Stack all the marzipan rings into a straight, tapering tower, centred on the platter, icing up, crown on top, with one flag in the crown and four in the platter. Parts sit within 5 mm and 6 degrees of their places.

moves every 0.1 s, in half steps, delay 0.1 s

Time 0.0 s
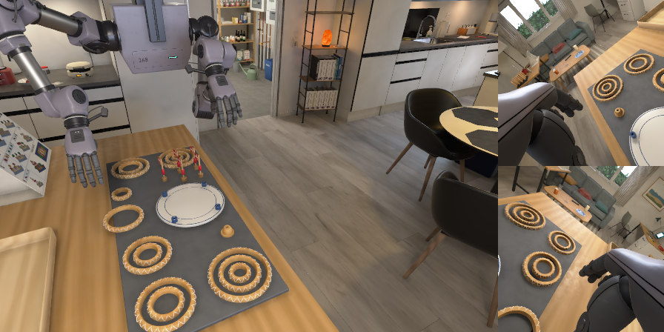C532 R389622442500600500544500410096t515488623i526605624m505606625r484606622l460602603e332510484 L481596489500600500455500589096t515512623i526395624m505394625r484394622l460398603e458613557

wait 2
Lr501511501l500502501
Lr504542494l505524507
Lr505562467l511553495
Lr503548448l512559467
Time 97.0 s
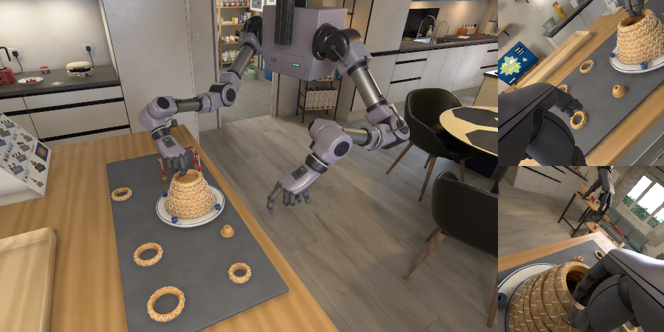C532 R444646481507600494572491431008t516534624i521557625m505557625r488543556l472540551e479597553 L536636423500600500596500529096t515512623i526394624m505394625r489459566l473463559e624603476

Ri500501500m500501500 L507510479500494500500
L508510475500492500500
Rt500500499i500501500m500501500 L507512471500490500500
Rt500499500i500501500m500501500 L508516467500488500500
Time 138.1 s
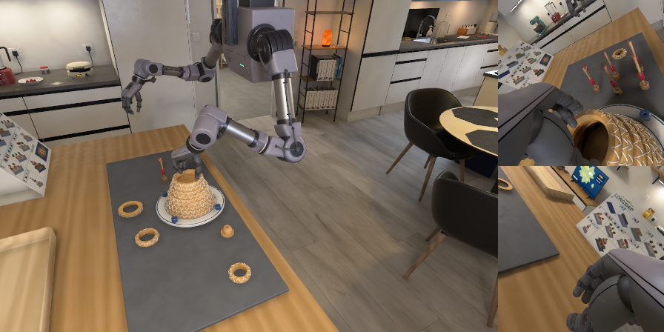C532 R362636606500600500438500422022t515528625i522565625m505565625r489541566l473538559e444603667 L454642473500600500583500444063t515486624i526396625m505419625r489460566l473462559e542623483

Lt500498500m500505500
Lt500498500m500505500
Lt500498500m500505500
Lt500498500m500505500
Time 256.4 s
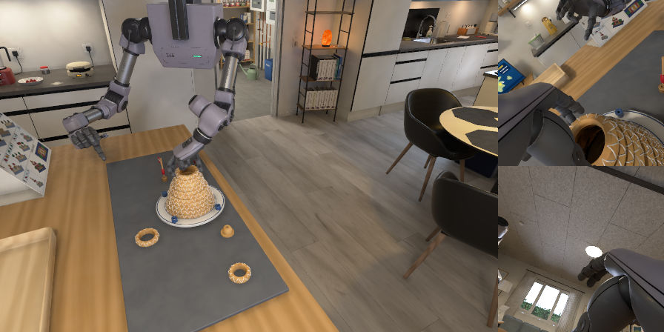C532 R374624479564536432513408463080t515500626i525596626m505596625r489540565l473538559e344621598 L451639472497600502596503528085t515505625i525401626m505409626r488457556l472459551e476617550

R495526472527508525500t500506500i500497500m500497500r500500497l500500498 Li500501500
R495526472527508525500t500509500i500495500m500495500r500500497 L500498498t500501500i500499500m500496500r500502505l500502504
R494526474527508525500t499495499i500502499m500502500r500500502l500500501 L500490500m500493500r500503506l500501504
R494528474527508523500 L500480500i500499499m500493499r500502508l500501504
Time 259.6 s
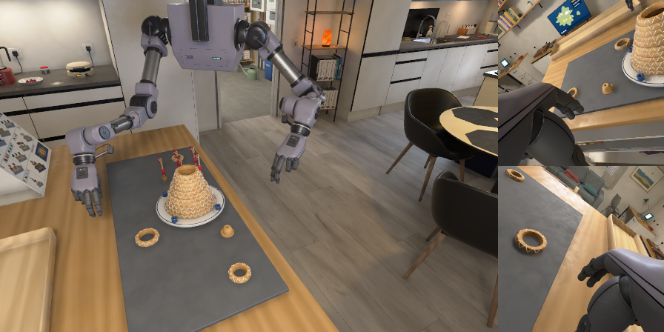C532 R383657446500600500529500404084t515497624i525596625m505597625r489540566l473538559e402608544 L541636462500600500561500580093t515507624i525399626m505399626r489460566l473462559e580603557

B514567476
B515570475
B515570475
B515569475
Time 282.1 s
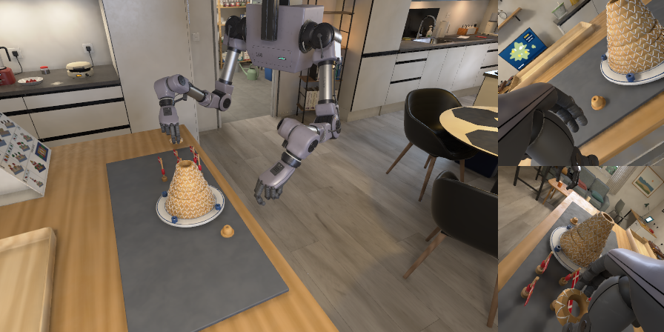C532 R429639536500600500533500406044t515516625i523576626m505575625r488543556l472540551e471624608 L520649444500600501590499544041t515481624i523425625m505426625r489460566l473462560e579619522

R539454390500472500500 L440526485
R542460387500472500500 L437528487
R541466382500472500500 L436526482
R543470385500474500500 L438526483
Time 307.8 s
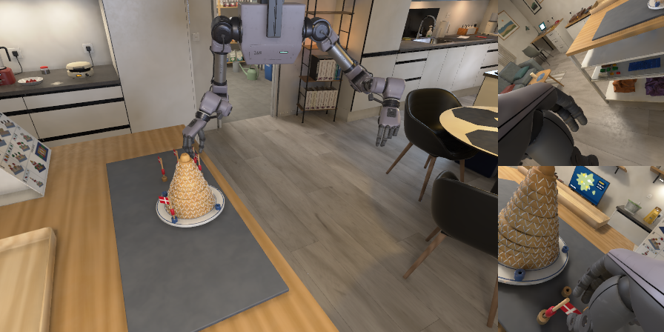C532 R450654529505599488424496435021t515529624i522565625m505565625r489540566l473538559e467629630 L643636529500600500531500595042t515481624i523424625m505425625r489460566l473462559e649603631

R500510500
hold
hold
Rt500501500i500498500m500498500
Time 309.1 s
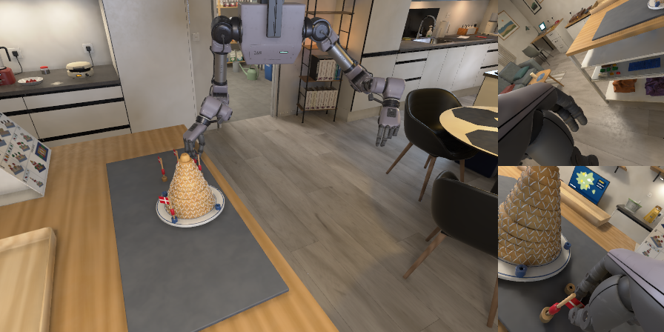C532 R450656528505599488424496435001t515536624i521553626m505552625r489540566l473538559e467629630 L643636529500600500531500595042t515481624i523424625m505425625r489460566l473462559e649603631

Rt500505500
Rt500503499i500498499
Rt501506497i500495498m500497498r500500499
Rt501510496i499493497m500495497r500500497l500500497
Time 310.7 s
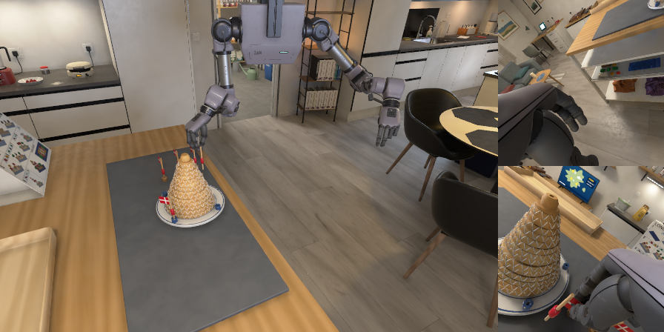C532 R457638512502599490415496447000t515539624i521551626m505550625r488541556l472539551e485627598 L643636529500600500531500595042t515481624i523424625m505425625r489460566l473462559e649603631

R547466398505532503500
R548478394505532503500
R546498396505532503500
R547518400506530501500
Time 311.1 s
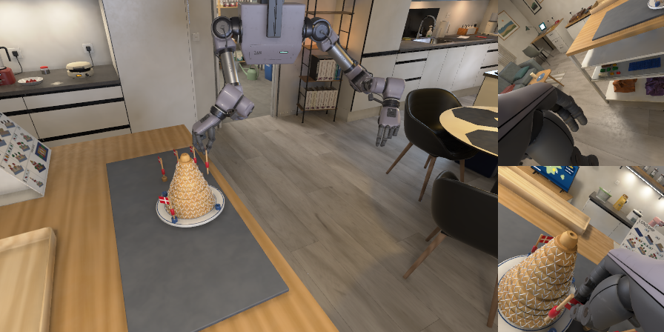C532 R467632490497600494406496468000t515539624i521550626m505550625r488543555l472540550e495616573 L642636528500600500531500595042t515481624i523424625m505425625r489460566l473462559e648603631

R544538404504526501500
R537552414504522501500
R528556435502518500500
R519546457500512500500
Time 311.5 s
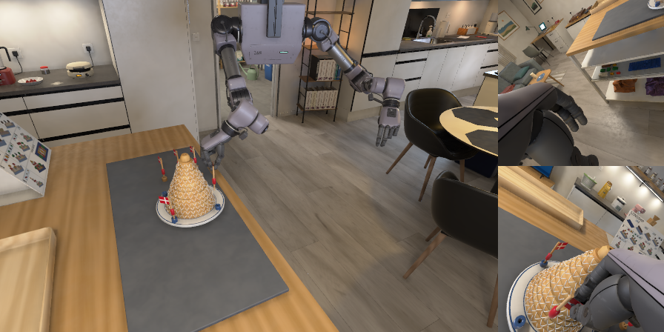C532 R476640471495600499401495486000t515539624i521550626m505550625r488543555l472540550e497600555 L643636529500600500531500595042t515481624i523424625m505425625r489460566l473462559e648603631

R509530480500506498500
hold
hold
hold
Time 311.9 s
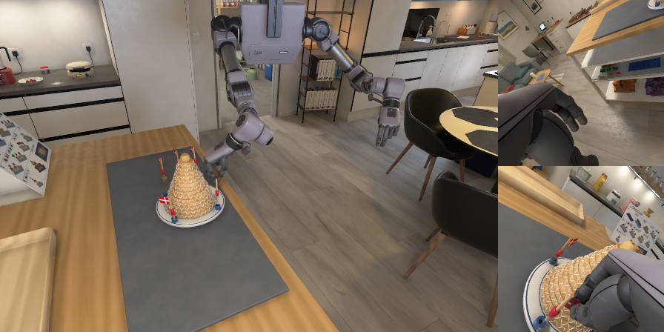C532 R478644467495600499401495490000t515539624i521550626m505550625r488543555l472540550e497596552 L642636529500600500531500595042t515481624i523424625m505425625r489460566l473462559e649603631

hold
hold
R500504502496500499500
R499508504492500498500
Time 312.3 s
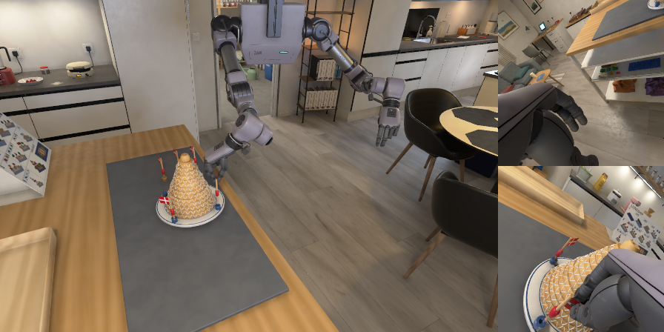C532 R477645467496600498401496490000t515539624i521550626m505550625r488543555l472540550e497597552 L643636528500600500531500595042t515481624i523424625m505425625r489460566l473462559e649603631

R497510505491498496500
R497510503
R498510500498500500500
R502512499
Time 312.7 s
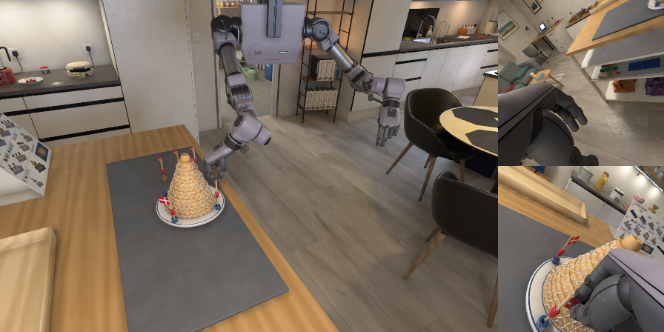C532 R477647468498600494401497489000t515539624i521550626m505550625r488543555l472540550e497600555 L642636529500600500531500595042t515481624i523424625m505425625r489460566l473462559e649603631

R500512500
R500512502
R500512500
R500512500
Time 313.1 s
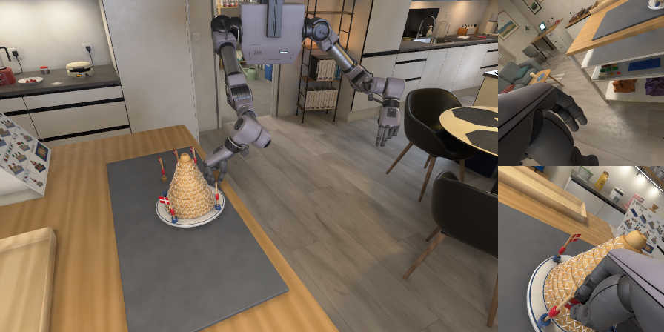C532 R477649468497600494401497490000t515539624i521550626m505550625r488543555l472540550e497600555 L642636529500600500531500595042t515481624i523424625m505425625r489460566l473462559e649603631

R500512500
R500512500
R500510500
Rt502511496m500497499
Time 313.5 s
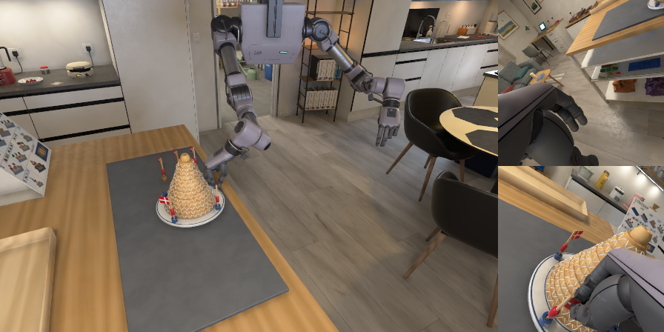C532 R477652468497600494401497490000t515539624i521550626m505550625r488543555l472540550e497600555 L643636529500600500531500595042t515481624i523424625m505425625r489460566l473462559e649603631

hold
hold
Rt501507498i500496498m500498499
Rt500501500i500499500m500499500
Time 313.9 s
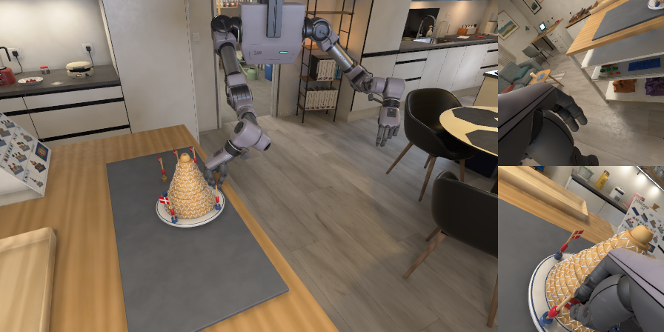C532 R477652468497600494401497490000t515539624i521550626m505550625r488543555l472540550e496600555 L642636529500600500531500595042t515481624i523424625m505425625r489460566l473462559e649603631

Rt500499500i500501500m500501500
hold
Rt500499500i500501500m500501500
Ri500501500m500502500
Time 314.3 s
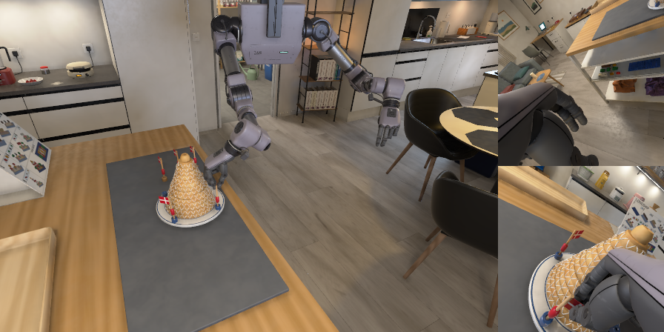C532 R477652468497600494401497490000t515537625i521552626m505552625r488543555l472540550e496600555 L642636529500600500531500595042t515481624i523424625m505425625r489460566l473462559e649603631

Rt500496500i500504500m500504500
Rt500493500i501512501m500509500r500498504l500498504
Rt500490500i501515501m500511500r500499505l500499504
Rt500493500i501509499m500509500r500499505l500499505
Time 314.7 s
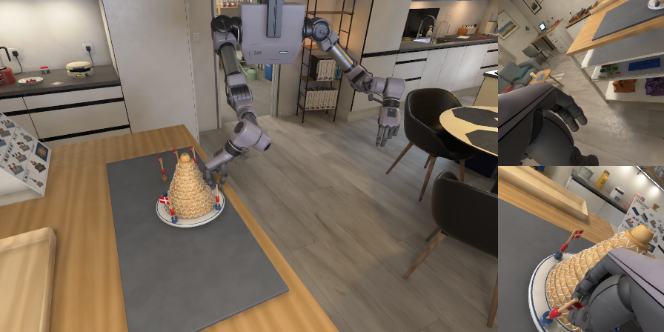C532 R477652468497600494401497490016t515530625i522563627m505560625r488542559l473539554e496600555 L642636529500600500531500595042t515481624i523424625m505425625r489460566l473462559e649603631

Rt500497500r500499505l500499505
Rt500501500r500499505
R500496500r500499504l500499503
R500488500
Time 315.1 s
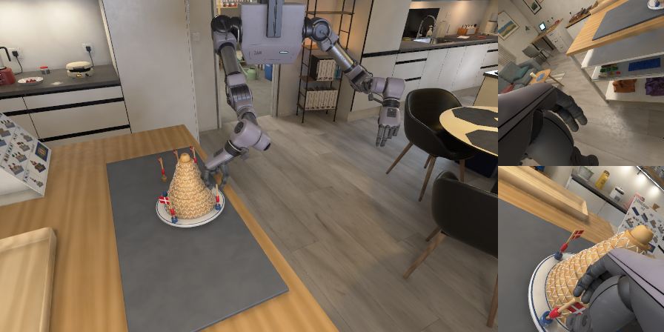C532 R477652468497600494401497490022t515528625i522566625m505565625r489541565l473538559e496600555 L643636529500600500531500595042t515481624i523424625m505425625r489460566l473462559e649603631

R500476500
R500462500
R496448507500498500500
R485438529500494500500
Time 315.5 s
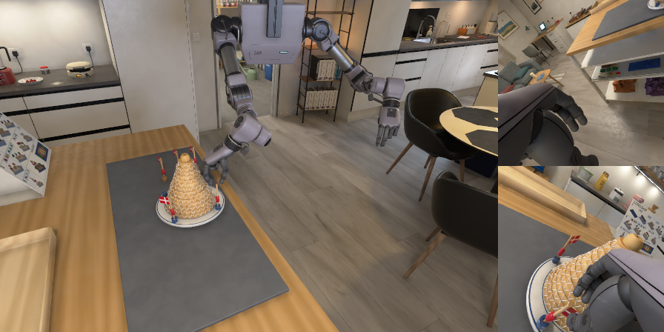C532 R477644468498600494401497489022t515528625i522566625m505565625r489540566l473537559e497601556 L643636528500600500531500595042t515481624i523424625m505425625r489460566l473462559e649603631

R470440556500490500500
R454462586498484500500
R444484602498480500500
R436500610498476500500
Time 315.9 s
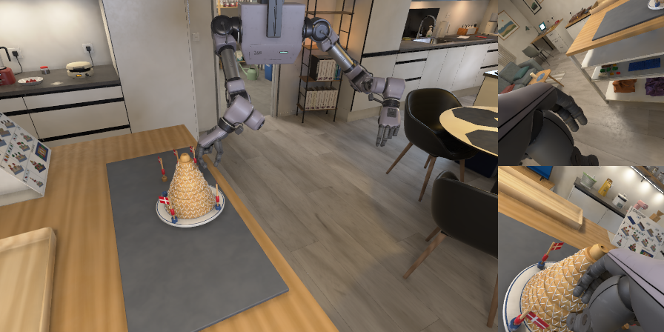C532 R469635484499600492402497478022t515528625i522566625m505565625r489540566l473537559e494614571 L643636528500600500531500595042t515481624i523424625m505425625r489460566l473462559e649603631

R432508603498474500500
R421510596500474502500
R411510579500474502500
R398512555498474500500
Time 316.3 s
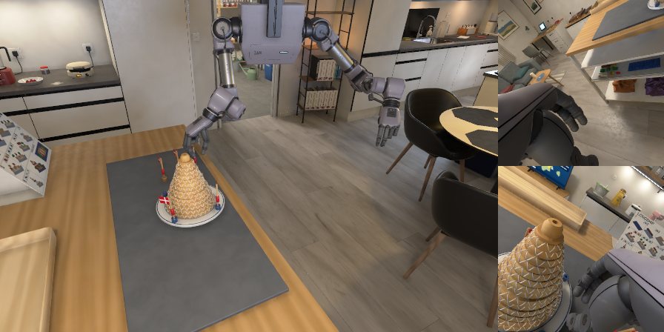C532 R453637504501600490408497460022t515528625i522566625m505565625r489540566l473537559e479626591 L643636529500600500531500595042t515481624i523424625m505425625r489460566l473462559e649603631

R386514536496474499500
R379516530498474500500
R385520532498476500500
R391526543498478500500
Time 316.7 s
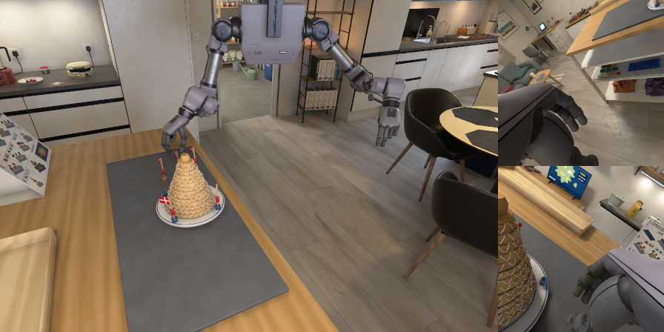C532 R429641511503599489417496444022t515528625i522566625m505565625r489540566l473537559e441623607 L643636528500600500531500595042t515481624i523424625m505425625r489460566l473462559e649603631

R403526552499480498500
R424522549499486498500
R450516535499492498500
R477510517
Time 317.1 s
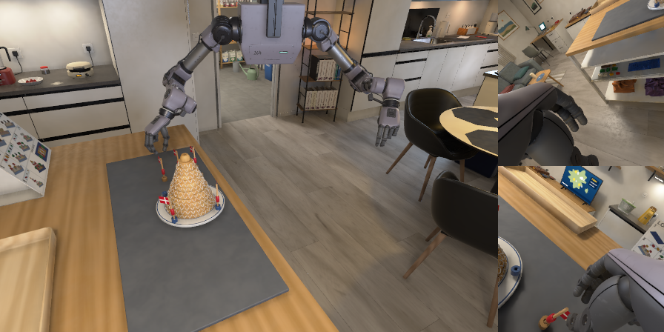C532 R413645521505599489424497435022t515528625i522566625m505565625r489540566l473537559e408597623 L642636529500600500531500595042t515481624i523424625m505425625r489460566l473462559e649603631

R493502504500498500500
hold
hold
R500500500
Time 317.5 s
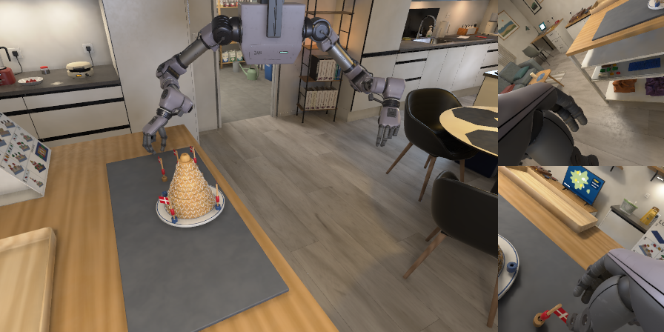C532 R412646521505599489424497435022t515528625i522566625m505565625r489540566l473537559e405594623 L642636529500600500531500595042t515481624i523424625m505425625r489460566l473462559e649603631

R500502500
R500518498
R501538494500502500500
R506550493498504500500
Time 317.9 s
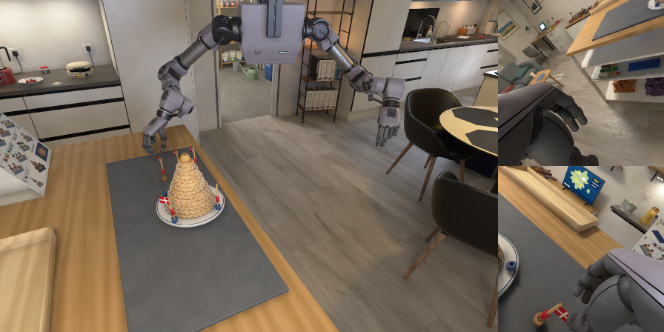C532 R412649521505599489424497435022t515528625i522566625m505565625r489540566l473537559e410600623 L642636529500600500531500595042t515481624i523424625m505425625r489460566l473462559e648603631

R505548495
R502532499
hold
hold
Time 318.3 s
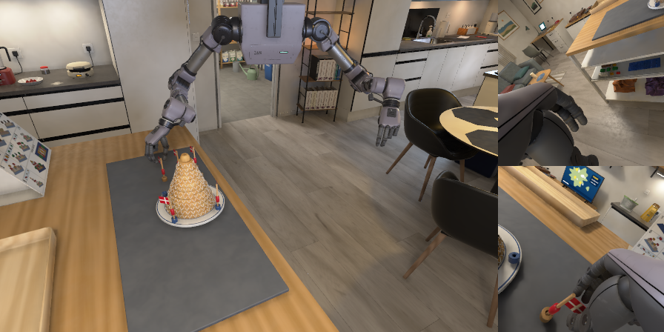C532 R413656520505599488423496436022t515528625i522566625m505565625r489540566l473537559e418608624 L643636529500600500531500595042t515481624i523424625m505425625r489460566l473462559e649603631

hold
Rt500502500m500499500
Rt500505500i500497500m500496500
Rt500506500i500496500m500495500
Rt500505500i500496500m500495500
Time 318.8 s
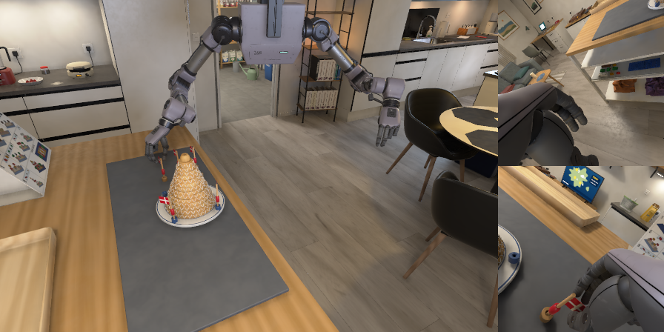C532 R413656520505599488423496436015t515533625i522563625m505562625r489540566l473537559e418608624 L642636529500600500531500595042t515481624i523424625m505425625r489460566l473462559e649603631

Rt500505500i500496500m500495500
Rt500505500i500496500m500495500
Rt500505500i500496500m500495500
Rt500505500i500496500m500495500
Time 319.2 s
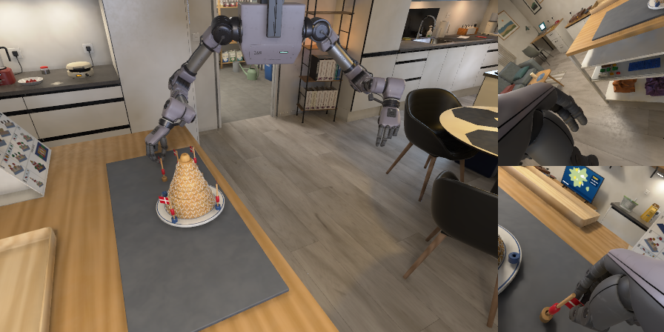C532 R413656520505599488423496436003t515539625i521558625m505555625r489540566l473537559e418608624 L643636529500600500531500595042t515481624i523424625m505425625r489460566l473462559e649603631

Rt500505500i500496500m500495500
Ri500496500
Rt500502499i500498500m500499499
Rt501506497i500498499m500497498
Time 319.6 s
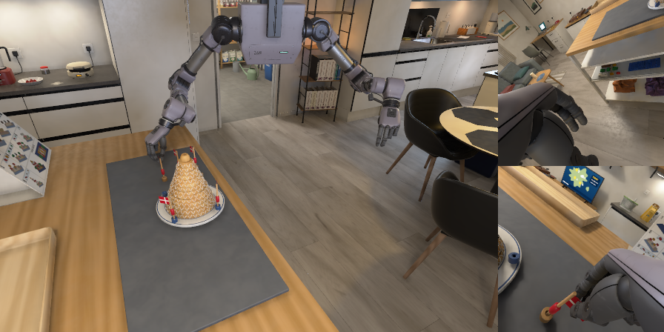C532 R413656520505599488423496436000t515541625i521555626m505552626r489540566l473537559e418608624 L642636529500600500531500595042t515481624i523424625m505425625r489460566l473462559e649603631

Rt501511496i500497498m500495497r500500497l500500498
Rt501513495i500495498m500494497
R500492500r500500497l500500497
R500482502r500500497
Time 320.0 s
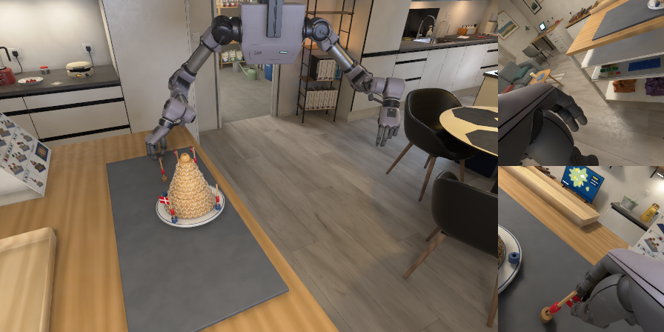C532 R413656520505599488423496436000t515543624i521556625m505552625r489540563l473537557e417607624 L643636529500600500531500595042t515481624i523424625m505425625r489460566l473462559e649603631

R497472503t501511496l500500498
R498464501502498500500r500500497l500500498
R504462476502488500500
R511468445503476503500r500501497l500501498
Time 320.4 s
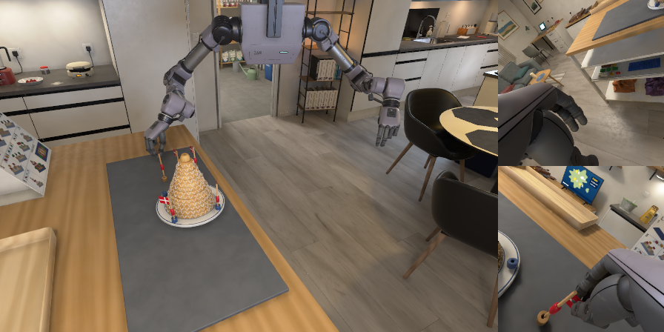C532 R413649519505599489426496433000t515542624i521555625m505552625r489540559l473537555e412602622 L642636529500600500531500595042t515481624i523424625m505425625r489460566l473462559e649603631

R518476426503462505500
R521486423505452505500r500501498l500501498
R518492426504450507500
R517494430502450509500
